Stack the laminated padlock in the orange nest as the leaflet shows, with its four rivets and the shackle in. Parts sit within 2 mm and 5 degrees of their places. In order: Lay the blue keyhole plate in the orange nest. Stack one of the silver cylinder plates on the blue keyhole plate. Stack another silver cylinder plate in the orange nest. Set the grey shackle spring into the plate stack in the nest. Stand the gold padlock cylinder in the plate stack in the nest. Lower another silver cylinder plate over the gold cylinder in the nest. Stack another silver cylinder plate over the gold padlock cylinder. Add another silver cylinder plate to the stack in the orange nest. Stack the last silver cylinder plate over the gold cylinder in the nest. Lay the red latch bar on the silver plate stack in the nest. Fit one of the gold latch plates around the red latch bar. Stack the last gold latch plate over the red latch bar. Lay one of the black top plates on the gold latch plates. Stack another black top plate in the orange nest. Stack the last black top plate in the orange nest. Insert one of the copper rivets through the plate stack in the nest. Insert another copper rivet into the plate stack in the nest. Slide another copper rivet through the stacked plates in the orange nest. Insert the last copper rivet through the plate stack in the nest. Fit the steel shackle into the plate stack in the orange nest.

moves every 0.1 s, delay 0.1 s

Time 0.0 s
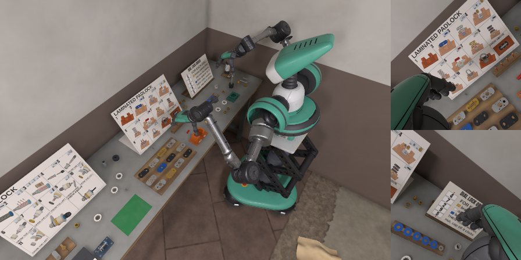C550 R543695521501600500424501565096t515488623i521606624m504606625r487607622l472604602e622661565 L489704421500600499575499434096t515512623i521394624m504394625r487393622l472396602e552714367

hold
R501496500 L501496500e495502503
R501488499e499496500 L501488499e491502506
R502479498501500501500e498490499 L501479499501500501500e488497509
R502473498e500483497 L502473499e488489509
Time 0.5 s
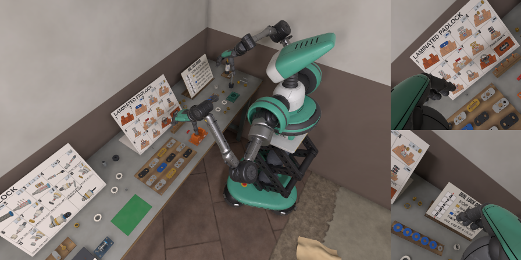C550 R544690521500600500424500565096t515488623i521606624m504606625r487607622l472604602e621659565 L489699421500600500575500434096t515512623i521394624m504394625r487393622l472396602e548714369

R502473499e501481496 L502472499e488484509
R500476501e502482497 L500475500499500500500e491483507
R498479502e502482497 L499478502e493483507
R498484502499500499500e502484498 L499483502e495486507
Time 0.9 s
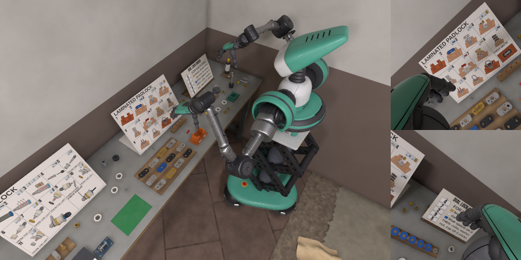C550 R544679521500600501424499565096t515488623i521606624m504606625r487607622l472604602e622651563 L490688421500600500575500434096t515512623i521394624m504394625r487393622l472396602e544707372

R499491501e501489499 L499490501e496493508
R499498501e499497501 L499498501e495501508
Le496504506
L499500500500500499500
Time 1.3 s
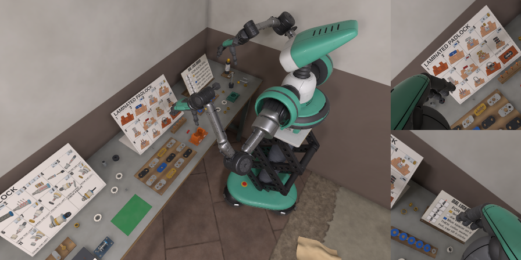C550 R543677521501600500424501565096t515488623i521606624m504606625r487607622l472604602e622649563 L489687421500600500575500434096t515512623i521394624m504394625r487393622l472396602e543707375

hold
hold
B500501500
L501499500 B499503500
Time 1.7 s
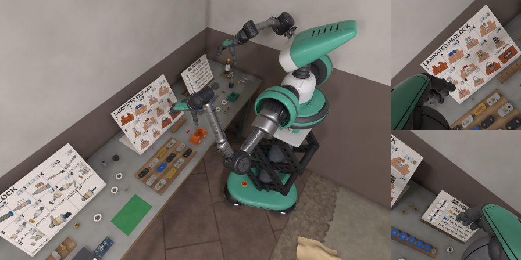C550 R543677521501600500424501565096t515488623i521606624m504606625r487607622l472604602e622649563 L489686421501600500575499434096t515512623i521394624m504394625r487393622l472396602e542706375

B498508501
B498512502
B498517502
L499501498500500500500 B497521502
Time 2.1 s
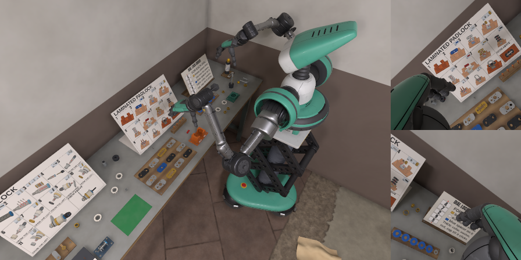C550 R541677517500600500424501565096t515488623i521606624m504606625r487607622l472604602e619649559 L487686417501600500576499434096t515512623i521394624m504394625r487393622l472396602e540706371

B495525502
B495529503
B494532504
B494536504
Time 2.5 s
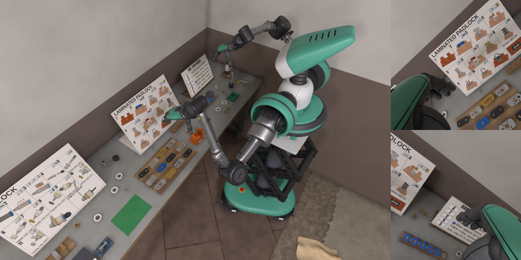C550 R534677506500600500424501564096t515488623i521606624m504606625r487607622l472604602e612649549 L481686405501600499576499435096t515512623i521394624m504394625r487393622l472396602e535706360

B493539504
B493542504
B492544505
B492547505
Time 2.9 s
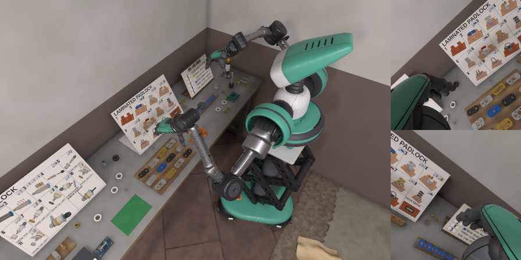C550 R524677489501600500423501563096t515488623i521606624m504606625r487607622l472604602e602649533 L473686388501600499577499436096t515512623i521394624m504394625r487393622l472396602e527706343

B491549505
R500500499 B491550505
B491552506
B491553506
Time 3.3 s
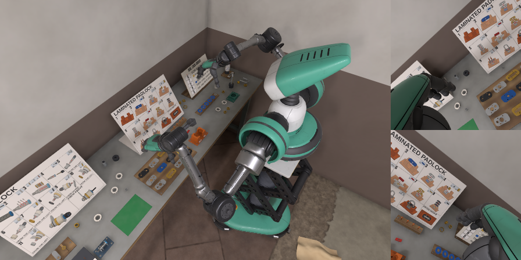C550 R513677469501600500422501562096t515488623i521606624m504606625r487607622l472604602e590649514 L463686367501600499578499437096t515512623i521394624m504394625r487393622l472396602e518706323

B491553506
B491553506
B491553506
B490553505
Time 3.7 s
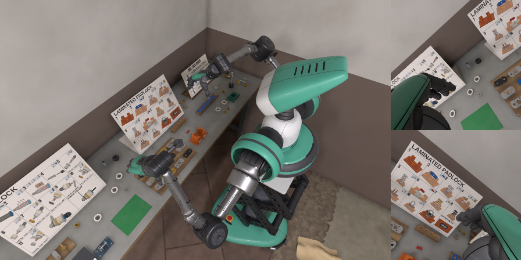C550 R501677447501600500421501561096t515488623i521606624m504606625r487607622l472604602e577649494 L453686344501600499579499439096t515512623i521394624m504394625r487393622l472396602e508706301

B491551505
B491550505
B492549506
B492547505
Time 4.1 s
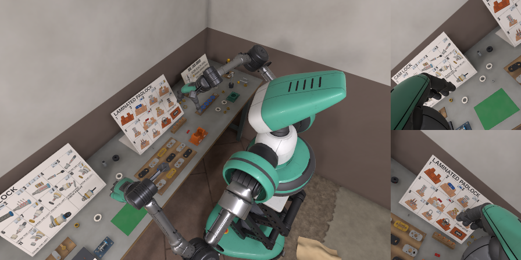C550 R490677426501600500420501560096t515488623i521606624m504606625r487607622l472604602e566649474 L444686323501600500580499440096t515512623i521394624m504394625r487393622l472396602e500706281

B492544505
B492541504
B493539504
B494535504
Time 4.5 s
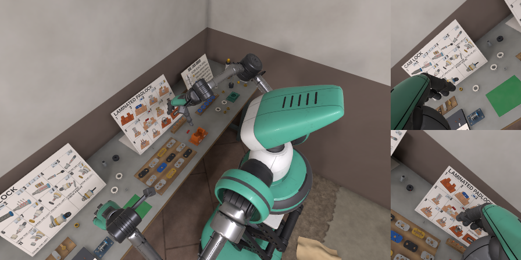C550 R481677409501600500419500559096t515488623i521606624m504606625r487607622l472604602e556649458 L436686304501600500581499441096t515512623i521394624m504394625r487393622l472396602e493706263

L500499501 B495532504
B495528503
B496525502
B497520502
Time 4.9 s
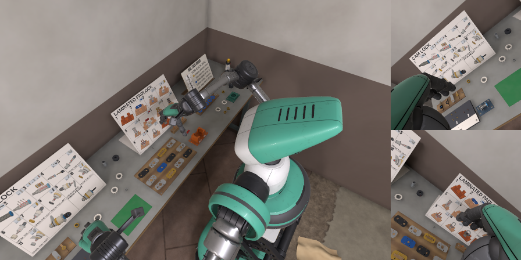C550 R475677397501600500418501558096t515488623i521606624m504606625r487607622l472604602e550649446 L431686292501600500581499442096t515512623i521394624m504394625r487393622l472396602e488706251

B497516502
B498511501
B499507501
hold
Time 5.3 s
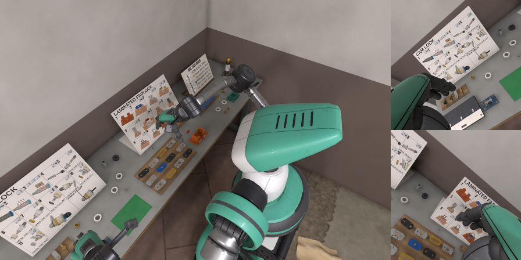C550 R473677391501600500418500557096t515488623i521606624m504606625r487607622l472604602e547649441 L429686287501600500581499442096t515512623i521394624m504394625r487393622l472396602e486706246

hold
hold
hold
hold
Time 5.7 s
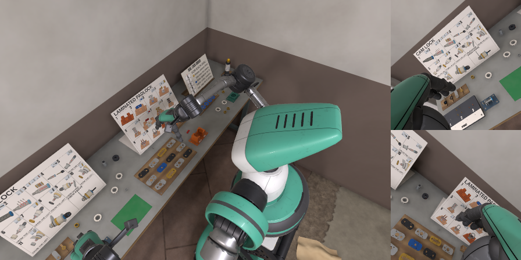C550 R473677392501600500418501557096t515488623i521606624m504606625r487607622l472604602e547649441 L429686287501600499582499442096t515512623i521394624m504394625r487393622l472396602e486706246

hold
hold
R501501499498500499500
R502504496496499499500
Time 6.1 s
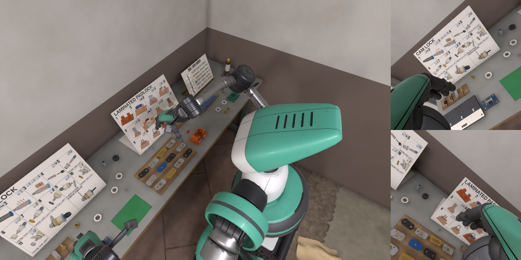C550 R473677391501600499418501557096t515488623i521606624m504606625r487607622l472604602e547649441 L429686287501600500582499442096t515512623i521394624m504394625r487393622l472396602e486706246

R504507492493498498500e502502503
R505510488490498496500e503502504
R507511485486498495500e503505506
R509512481483498494500e503506507
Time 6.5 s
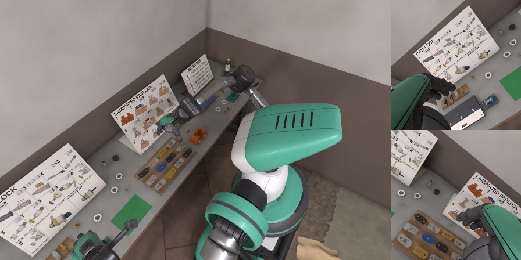C550 R475681386506599485417514554096t515488623i521606624m504606625r487607622l472604602e548650443 L429686287501600500582499442096t515512623i521394624m504394625r487393622l472396602e486706246

R512512477480499493500e504507508
R515511474477499491500e505508509
R517509471474500490500e505509509
R518504468471501488500e506511511
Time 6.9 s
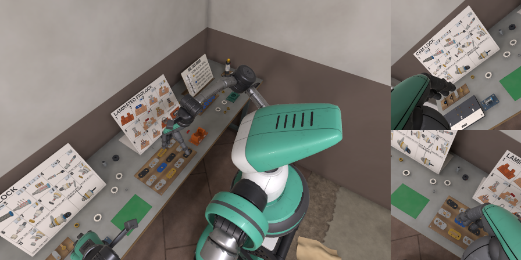C550 R481686374518587454420540544096t515488623i521606624m504606625r487607622l472604602e550653447 L429686287501600500582499442096t515512623i521394624m504394625r487393622l472396602e486706246

R520498466468503487500e507513512
R521490466465505485500e508515513
R520484468463507482500e509515513
R516475471460510480500e511514513
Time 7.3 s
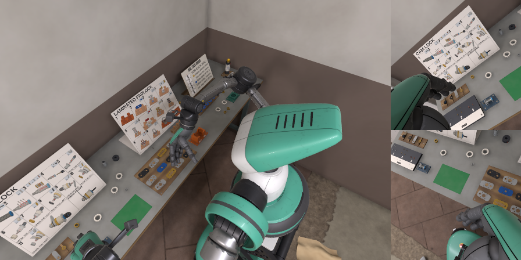C550 R490681358528550418434572521096t515488623i521606624m504606625r487607622l472604602e553659451 L429686287501600500582499442096t515512623i521394624m504394625r487393622l472396602e486706246

R509466475458514477500e510516512
R499458480455519472500e509518512
R484453487453525466500e508519511
R470454497453529460500e503520507
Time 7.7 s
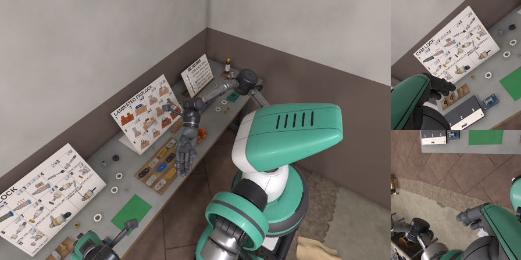C550 R489662348507481402468593480096t515488623i521606624m504606625r487607622l472604602e556665456 L429686287501600500582499442096t515512623i521394624m504394625r487393622l472396602e486706246

R459461507453529456500e500520505
R453469516453528453500e498519503
R451482525453526451500e497519502
R452494533452524450500e497519501
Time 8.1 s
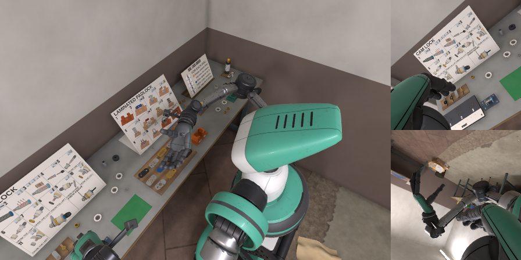C550 R468647356444442441506568427096t515488623i521606624m504606625r487607622l472604602e555673457 L429686287501600500582499442096t515512623i521394624m504394625r487393622l472396602e486706246

R454507539451523450500
R459519542450522451500
R465532543449522452500e498519500
R473543542449522454500e499518500
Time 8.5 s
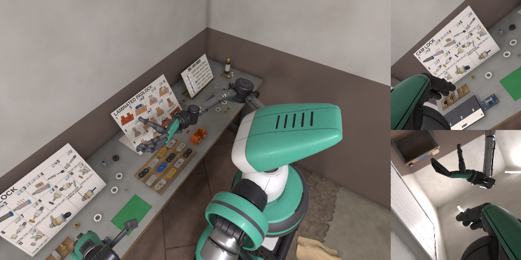C550 R448656375402480500501496400096t515488623i521606624m504606625r487607622l472604602e555680457 L429686287501600500582499442096t515512623i521394624m504394625r487393622l472396602e486706246

R481550539450523457500e499517500
R489556536451524460500e499517499
R497558532454525463500e499515499
R505558528457527466500e500514499
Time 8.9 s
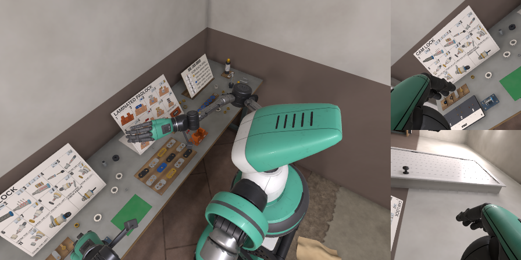C550 R443681391414547523452445431096t515488623i521606624m504606625r487607622l472604602e554687457 L429686287501600500582499442096t515512623i521394624m504394625r487393622l472396602e486706246

R512559524462528468500e500513499
R517555522466528471500e501511499
R521553521471529474500e500510499
R523548520477529476500e500508499
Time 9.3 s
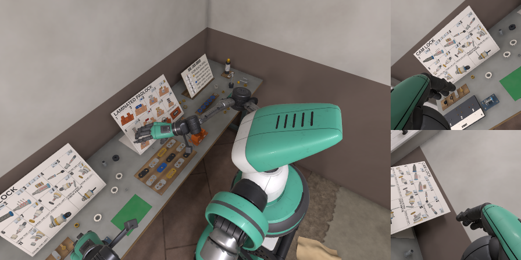C550 R451707401452586515412453488096t515488623i521606624m504606625r487607622l472604602e555693457 L429686287501600500582499442096t515512623i521394624m504394625r487393622l472396602e486706246

R525543519482528479500e500506499
R525536518486526482500e500504499
R525531516489524484500e501505500
R523526514491522486500e500503499
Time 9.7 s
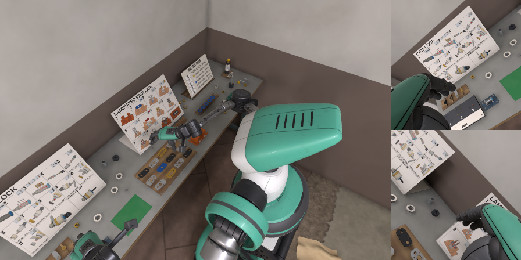C550 R463724408482598506407481531096t515488623i521606624m504606625r487607622l472604602e556695457 L429686287501600500582499442096t515512623i521394624m504394625r487393622l472396602e486706246

R521521512494519488500e499501499
R518516510496516490500e499501500
R515512508498513493500e500502500
R511509506499509495500e500501499
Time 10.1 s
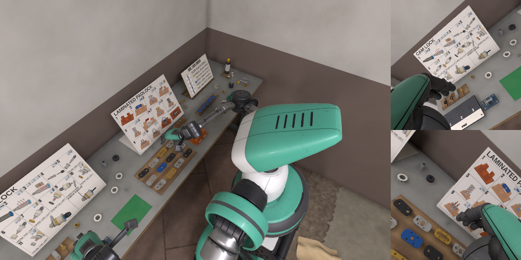C550 R471731412497600501416497554096t515488623i521606624m504606625r487607622l472604602e556696457 L429686287501600500582499442096t515512623i521394624m504394625r487393622l472396602e486706246

R507505503499505496500
R503502501
R501500500500501500500
hold
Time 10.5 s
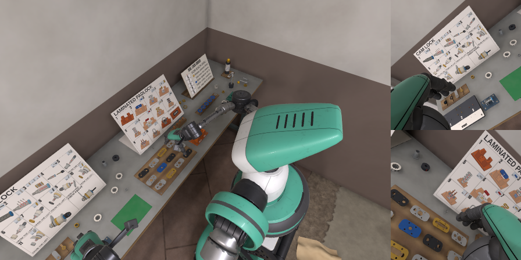C550 R473733413500600500418500558096t515488623i521606624m504606625r487607622l472604602e556696457 L429686287501600500582499442096t515512623i521394624m504394625r487393622l472396602e486706246

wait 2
Rr500498500
Ri501500500m501500500r500475500l501490505
Ri502500500m502500500r501445484l504460505
Ri502500500r502441459l507438484
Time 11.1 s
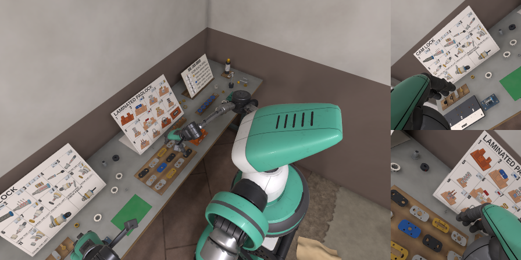C550 R473733413500600500419500558096t515488623i522605624m505606625r488579621l473590608e556696457 L429686287501600500582499442096t515512623i521394624m504394625r487393622l472396602e486706246

Rr502461446l506448457
Rr502487462l503475456
Rl500497475
Rr500500495l500500493
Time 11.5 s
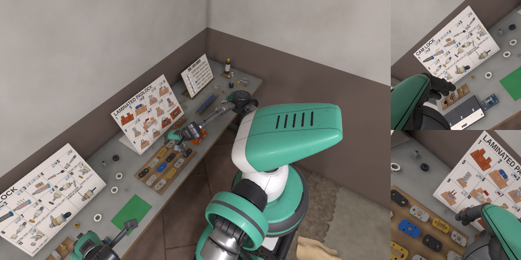C550 R473733413500600500418500558096t515488623i523606624m506606625r490540568l478538564e556696457 L429686287501600500582499442096t515512623i521394624m504394625r487393622l472396602e486706246

R499501500t500503501i501494501m500497500r500500498l500501495
R495507500t500509501i501488501m500491500
R491515500t500511501i500486501m500488500
R487523499t500512500i500488500m500488500
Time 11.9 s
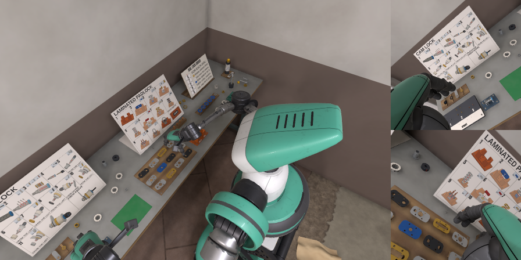C550 R471736413500600500419500558086t515496624i524594626m506598625r490540566l478539560e555698456 L429686287501600500582499442096t515512623i521394624m504394625r487393622l472396602e486706246

R483530498501499501500t500511500i500489500m500488500
R479536498t500512500i500489500m500488500
R476541498501500501500t500514500i500488500m500488500e487514487
R475543498501500501500t500512500i500495500m501488500e486514486
